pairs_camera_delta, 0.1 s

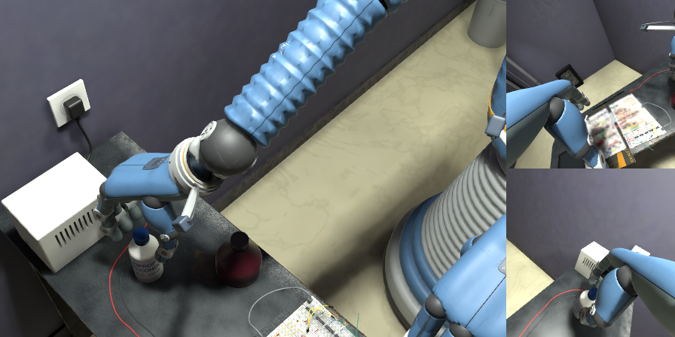R -204 129 982, -11 72 68, -88 -39 27, 69, tips 27 28 198, 37 122 200, 7 122 200, -22 122 194. L 253 217 735, -4 61 79, 69 -56 47, 154, tips 26 17 196, 37 -167 199, 7 -168 200, -22 -169 194. Camera 982, 4 -61 -79

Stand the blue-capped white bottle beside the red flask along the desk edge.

R: position x=-3 y=+21 z=+23 rotation rx=-0.4 ry=-0.5 rz=+0.3 grip=-2 thumb thumb_x=-1 thumb_y=+0 thumb_z=+0 index index_x=+0 index_y=-1 index_z=+0 middle middle_x=+0 middle_y=+0 middle_z=+0 ring ring_x=+0 ring_y=+0 ring_z=+0 | L: position x=+0 y=-1 z=+0 rotation rx=+0.0 ry=-0.1 rz=+0.0
